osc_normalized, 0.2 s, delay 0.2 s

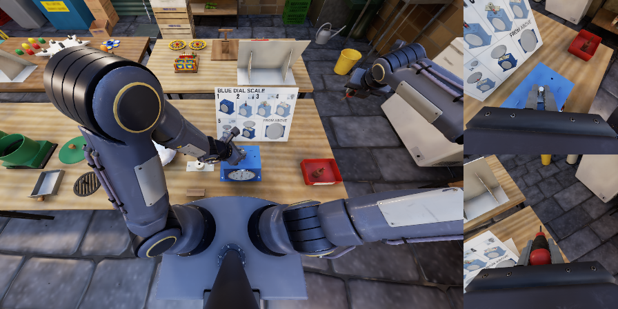R 521 -466 386, 54 -31 -79, -47 -88 2, 29. L 365 -49 199, 37 -58 -73, -84 -54 0, 11. Base. Head 0 62. Camera 37 -2 788, 47 0 -88, 0 -100 0

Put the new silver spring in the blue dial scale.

[0.000, 0.000, 0.000, 0.000, 0.000, 0.000, 1.00, 0.000, 0.000, 0.000, 0.000, 0.000, 0.000, 0.09, 0.000, 0.000, 0.000, 0.000, 0.000]
